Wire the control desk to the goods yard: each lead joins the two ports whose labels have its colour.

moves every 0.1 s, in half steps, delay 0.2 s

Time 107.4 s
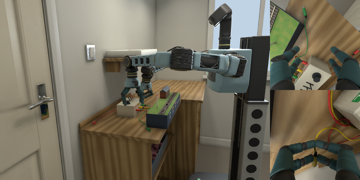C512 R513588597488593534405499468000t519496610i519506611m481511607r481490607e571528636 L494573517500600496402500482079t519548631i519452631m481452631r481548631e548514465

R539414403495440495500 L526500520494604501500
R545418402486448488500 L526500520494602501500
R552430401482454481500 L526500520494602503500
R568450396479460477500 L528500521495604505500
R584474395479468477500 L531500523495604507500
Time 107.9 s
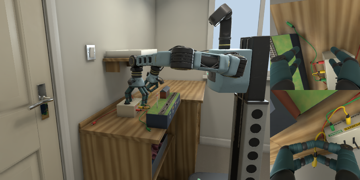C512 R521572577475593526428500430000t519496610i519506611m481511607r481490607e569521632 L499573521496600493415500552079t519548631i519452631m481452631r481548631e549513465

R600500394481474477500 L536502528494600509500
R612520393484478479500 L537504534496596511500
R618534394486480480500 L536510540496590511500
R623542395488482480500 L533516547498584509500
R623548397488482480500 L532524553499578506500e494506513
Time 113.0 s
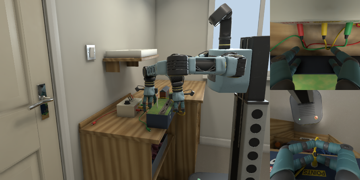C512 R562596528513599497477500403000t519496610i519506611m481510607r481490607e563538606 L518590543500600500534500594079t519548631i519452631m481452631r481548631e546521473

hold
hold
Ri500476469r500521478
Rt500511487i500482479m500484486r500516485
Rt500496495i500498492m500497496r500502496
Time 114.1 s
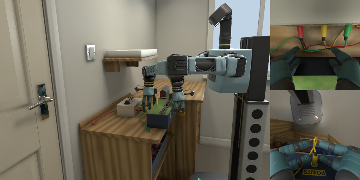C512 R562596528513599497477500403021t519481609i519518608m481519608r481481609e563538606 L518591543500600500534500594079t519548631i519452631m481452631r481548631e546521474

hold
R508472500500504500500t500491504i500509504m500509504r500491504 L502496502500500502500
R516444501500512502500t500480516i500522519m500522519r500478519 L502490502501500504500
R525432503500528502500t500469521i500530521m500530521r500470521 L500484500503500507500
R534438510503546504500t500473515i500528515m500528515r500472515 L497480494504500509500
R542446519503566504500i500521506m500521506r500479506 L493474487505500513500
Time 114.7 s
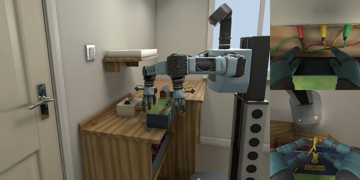C512 R563591528513599496473500404051t519465621i519533621m481534621r481467621e563536606 L518590544499600500534501594079t519548631i519452631m481452631r481548631e546521474

R546450528503582506500t500491501 L490466481505500515500
R544454537505592505500m500505500 L491460473505502515500
R538458542505598505500 L492454469505502513500
R529464545505600503500 L493452463
R521468547505600503500 L496454458500500500500
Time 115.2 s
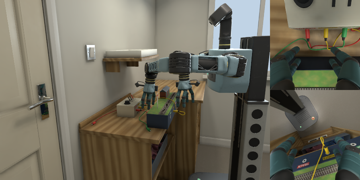C512 R571580533506600493430499428102t519441631i519559631m481559631r481440631e563531611 L516584540489599503535501594079t519548631i519452631m481452631r481548631e547518468

R514472550504600501500 L496458456497500494500
R508474551506600501500 L497464454496500491500
R503476550506596499500 L496468456496500489500
R503478548506592499500 L496472458496498489500
R504480542504580499500 L495476464496498491500
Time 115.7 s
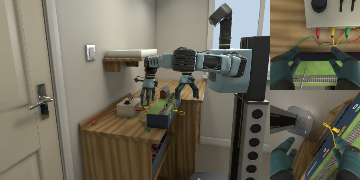C512 R574574542500600494401499489103t519440631i519560631m481559631r481440631e564527620 L514576532490599503535500594079t519548631i519452631m481452631r481548631e550514460

R504484534504566499500 L496482470
R502490522502542500500 L499488482497498496500
R502494512502522500500 L500494490e502492500
hold
hold
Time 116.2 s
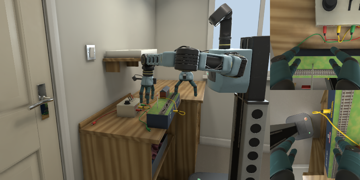C512 R574571549498600497407500536103t519440631i519560631m481559631r481440631e566525626 L514572525495600501534500594079t519548631i519452631m481452631r481548631e551513457

hold
hold
B500502500
B502507499
B504515498
B506523496
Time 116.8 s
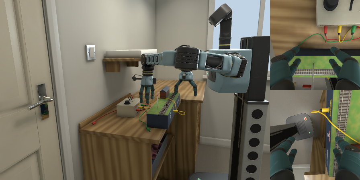C512 R574571550498600497407500538103t519440631i519560631m481559631r481440631e566525626 L513572525495600501534501594079t519548631i519452631m481452631r481548631e552512457

B508530495
B510537495
B511544494
B513550493
B514554492
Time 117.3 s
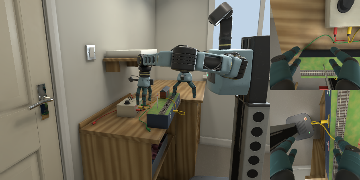C512 R569571538498600497408500539103t519440631i519560631m481559631r481440631e562525614 L508572514495600501535501594079t519548631i519452631m481452631r481548631e545512445

B515558491
B516562490
B517565490
B518566490
B518566491
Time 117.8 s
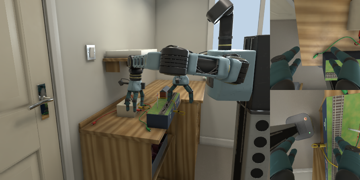C512 R557571511498600497409500542103t519440631i519560631m481559631r481440631e552525588 L495572490495600501538501592079t519548631i519452631m481452631r481548631e530512420

B518566491
B517565490
B516563490
B516560491
B515556492
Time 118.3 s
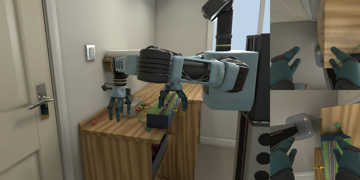C512 R541571480498600498411500545103t519440631i519560631m481559631r481440631e539525557 L478572460496600501541501591079t519548631i519452631m481452631r481548631e510512389

B513551493
B512546493
B511540494
B509533495
B506525496
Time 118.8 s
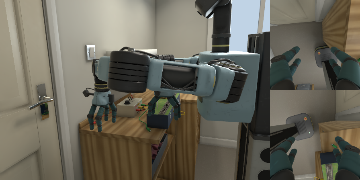C512 R527571455498600498412500548103t519440631i519560631m481559631r481440631e528525532 L464572437496600502544500590079t519548631i519452631m481452631r481548631e494512365

B504518497
B503510499
hold
hold
hold
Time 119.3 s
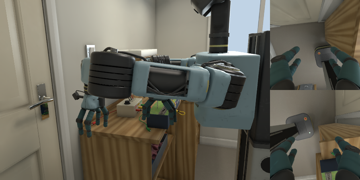C512 R521571444498600498413500549103t519440631i519560631m481559631r481440631e523525522 L457572427496600502545500589079t519548631i519452631m481452631r481548631e487512355

hold
hold
hold
hold
hold
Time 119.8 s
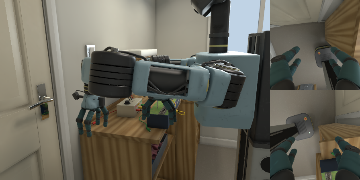C512 R521571445498600498413500549103t519440631i519560631m481559631r481440631e523525522 L457572428496600502545501589079t519548631i519452631m481452631r481548631e487512355

R496504513500516500500 L506498501500494500500
R489510527500534500500 L508498500500488500500
R480518544500558500500 L512498500500480498500
R472522556500574500500 L516498501500476498500
R468526567502586498500 L519496503500470498500
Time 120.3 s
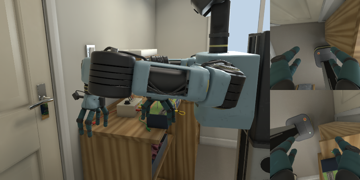C512 R519572447498600498419500558103t519440631i519560631m481559631r481440631e523525523 L458572428496600501542501591079t519548631i519452631m481452631r481548631e487512355

R463528572502594498500 L521496502500468498500
R463530574502596498500 L521496502500468498500
R463530574502598500500 L520496500500468498500
R461530574502598500500 L518496501500466498500
R462530576502600500500 L520496500500466498500
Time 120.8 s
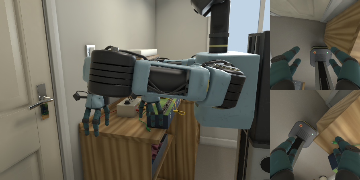C512 R513577459499600499460501592103t519440631i519560631m481559631r481440631e531528533 L461571428497600501525500597079t519548631i519452631m481452631r481548631e487512355

R461532574500598500500 L520498500500466498500
R461532574500596500500 L521498502499466496500
R466532567500588500500 L518498501499468496500
R473532560500578500500 L518496501500472498500
R482542544500560500500 L516496499500476498500
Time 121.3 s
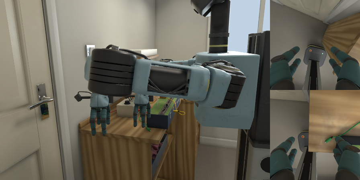C512 R504584475499600499534501594103t519440631i519560631m481559631r481440631e540531542 L465571428499600500499500600079t519548631i519452631m481452631r481548631e487511355

R489548530502540500500 L514498499500480500500
R495540517502522500500 L510498500502486500500
hold
hold
hold
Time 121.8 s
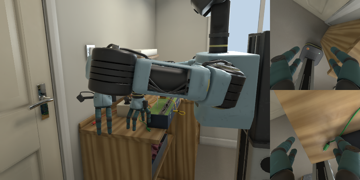C512 R501592483500600500564500577103t519440631i519560631m481559631r481440631e545534545 L467571428499600500484500599079t519548631i519452631m481452631r481548631e487511355

hold
R500508500
R498516500500502500500
R498522502
R501520504
R505520503
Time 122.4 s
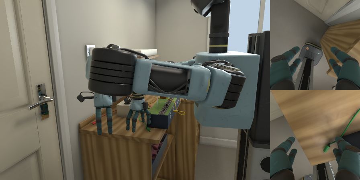C512 R500594483500600500565500576103t519440631i519560631m481559631r481440631e545535545 L468571428500600500483500599079t519548631i519452631m481452631r481548631e487511354

R505518503
R504518501
R502516500
R499512496
R497506494
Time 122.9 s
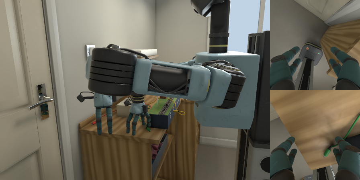C512 R500598484500600500565500576103t519440631i519560631m481559631r481440631e546537545 L468571429500600500483500599079t519548631i519452631m481452631r481548631e487511354

R494502489
R489500484e482496489
R484500479
R481500475
R479498473
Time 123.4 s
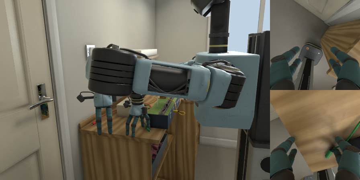C512 R500599483500600500565500576103t519440631i519560631m481560631r481440631e544537544 L468571429500600500483500599079t519548631i519452631m481452631r481548631e487511354

R479498473
R479498473
R478498472
R478498472
R481498473
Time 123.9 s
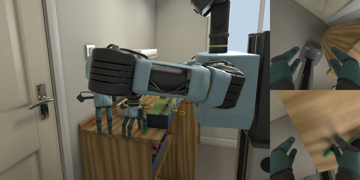C512 R495599478500600500565500576103t519440631i519560631m481560631r481440631e539537540 L468571429500600500483500599079t519548631i519452631m481452631r481548631e487511354

R486500480498500502500
hold
hold
hold
hold
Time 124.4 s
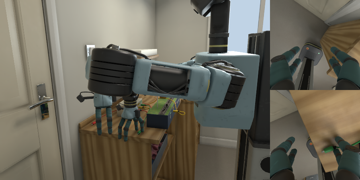C512 R491599473500600500565500576103t519440631i519560631m481560631r481440631e535538536 L467571428500600500483500599079t519548631i519452631m481452631r481548631e487511354

R503470506500502500500t500512500i500488500m500488500r500511500
R498446513500506500500
R481440530500522500500t500510500i500490500m500490500r500511500
R458452549500538500500t500510501i500484501m500484501r500515501
R430468572500560498500t500501500i500498500m500498500r500503500
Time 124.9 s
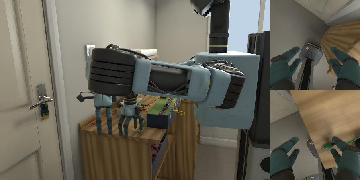C512 R491596474500600500566501575086t519449631i519552631m481552631r481447632e535537537 L467571428500600500483500599079t519548631i519452631m481452631r481548631e487511354

R407478591500578498500t500511499i500484499m500483499r500516499 L500500500
R391484604502590500500t500497499i500504499m500504499r500496499
R384486609502596502500
R383488612502598502500m500509500
R383488612502598502500
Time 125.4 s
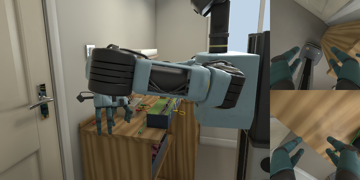C512 R474589490501600499593499537067t519457631i519540631m481540631r481459632e535534537 L467571429500600500483500599079t519548631i519452631m481452631r481548631e487511354

R393492604502590502500i500502500
R407500589502578502500
R433518566503558504500
R457534543503538504500
R478532523503522504500
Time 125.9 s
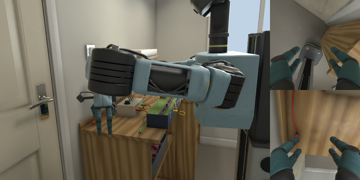C512 R452588511501600499597498476077t519453631i519547631m481547631r481453631e528532529 L467571429500600500483500599079t519548631i519452631m481452631r481548631e487511354

hold
hold
hold
R502500500
hold
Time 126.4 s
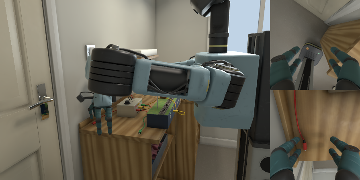C512 R448592515500600500593500463077t519453631i519547631m481547631r481453631e524533524 L467571428500600500483500599079t519548631i519452631m481452631r481548631e487511354

hold
R500508502500498500500
R497516505500496500500
R495522505
R493520503500496500500
R494520503
R498518502
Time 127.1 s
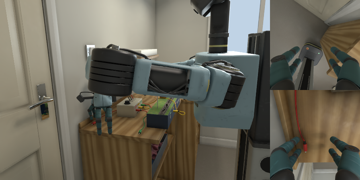C512 R447594515500600500593500464077t519453631i519547631m481547631r481453631e524534522 L467571428500600500483500599079t519548631i519452631m481452631r481548631e487511354

R500518502
R502516500
R502512500
hold
hold
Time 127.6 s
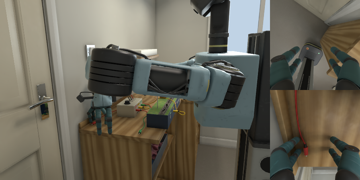C512 R446599516500600500594500466077t519453631i519547631m481547631r481453631e523535520 L467571428500600500483500599079t519548631i519452631m481452631r481548631e487511354

hold
hold
hold
Rt500500501
R504498497
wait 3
R513498495
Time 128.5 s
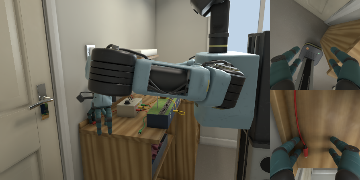C512 R446600516500600500594500466077t519453632i519547631m481547631r481453631e523536520 L467571428500600500483500599079t519548631i519452631m481452631r481548631e487511354

R525498491t500500499
R533500490
R537500489
R537500489
R536498487
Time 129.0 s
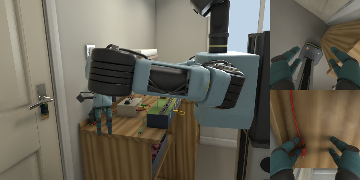C512 R449600515500600500594500466077t519453631i519547631m481547631r481453631e525536523 L467571428500600500483500599079t519548631i519452631m481452631r481548631e487511354

R536498487
R534498487
R527498491
hold
hold
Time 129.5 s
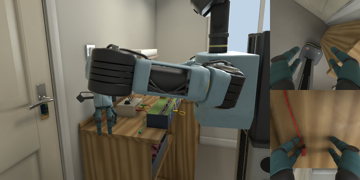C512 R455600513500600500594500465077t519453631i519547631m481547631r481453631e530537531 L467571428500600500483500599079t519548631i519452631m481452631r481548631e487511354

hold
hold
hold
R511498496t500505497i500495496m500496497r500505497
R521498492t500513487i500487485m500487486r500513486
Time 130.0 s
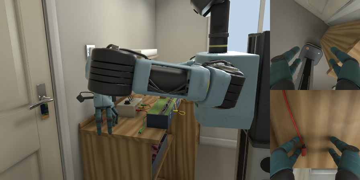C512 R457600512500600500594500466077t519453631i519547631m481547631r481453631e531537532 L467571429500600500483500599079t519548631i519452631m481452631r481548631e487511354

R521488492t500517482i500483482m500484483r500516483
R516480497t500513485i500486485m500486484r500514484
R506474499t500509490i500491490m500490489r500510489
R500474502t500508495i500492494m500492493r500509493
R495480505502500500500t500505498i500492496m500492496r500508496
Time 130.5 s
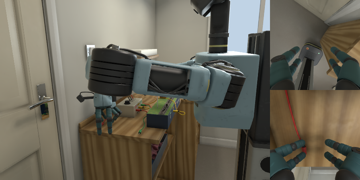C512 R460598511500600500594500466041t519472613i519529614m481529615r481470614e533537534 L467571429500600500483500599079t519548631i519452631m481452631r481548631e487511354

R492486510504500499500t500503499i500498498m500498498r500502498
R490492512506500497500t500503499i500497499m500496499r500503499
R488496514506500497500i500496498m500496498r500504498
R488498514506500497500t500501500i500499500m500499500r500501500
R488498514506500499500t500504498i500494497m500495497r500505497
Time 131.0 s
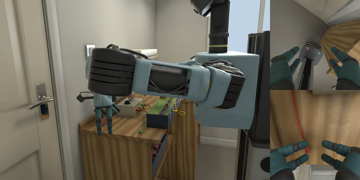C512 R458595513501600502594500466026t519479609i519522609m481522609r481478609e532535533 L467571429500600500483500599079t519548631i519452631m481452631r481548631e487511354

R488498514506500499500t500500501i500500501m500500501r500500501
R487498517506500499500t500499501i500501501m500500501
R487498517506500499500
R488498514506500499500
R492500510
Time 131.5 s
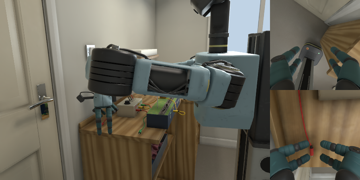C512 R455595516503600505594499466023t519480609i519519609m481519609r481480609e529534530 L467571429500600500483500599079t519548631i519452631m481452631r481548631e487511354

R497500505
R500500502502500500500
hold
hold
hold
R499512494
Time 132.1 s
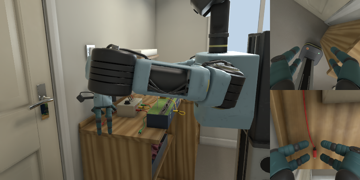C512 R454595518503600508594500466024t519480609i519520609m481520609r481480609e527534528 L467571429500600500483500599079t519548631i519452631m481452631r481548631e487511354

R498526488500498502500
R495536485
R495536485
R496532489
R499528494
R502524498
